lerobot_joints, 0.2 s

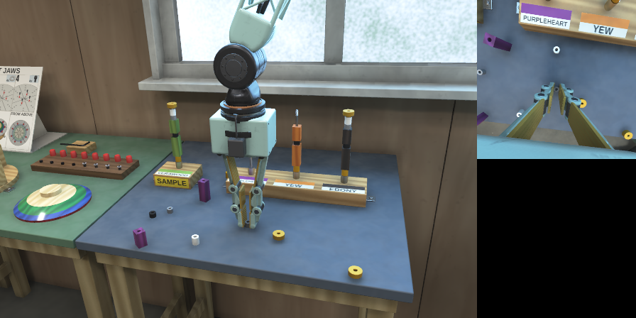R joints 2 47 107 0 25 89, 779 -28 29, 0 0 -100, -100 1 0, 13. Torso joints 156. Base. Camera 562 721 515, 27 -87 -41, -96 -28 -5
{"j1.pos": 2.0, "j2.pos": 47.1, "j3.pos": 107.4, "j4.pos": -0.5, "j5.pos": 25.5, "j6.pos": 89.1, "grip.pos": 8, "t1.pos": 155.6, "forward.pos": 0.0, "left.pos": 0.0, "turn_left.pos": 0.0}

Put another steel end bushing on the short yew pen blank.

{"j1.pos": 2.7, "j2.pos": 45.0, "j3.pos": 107.7, "j4.pos": -0.3, "j5.pos": 27.4, "j6.pos": 88.3, "grip.pos": 5, "t1.pos": 155.7, "forward.pos": 0.2, "left.pos": 0.0, "turn_left.pos": 0.0}
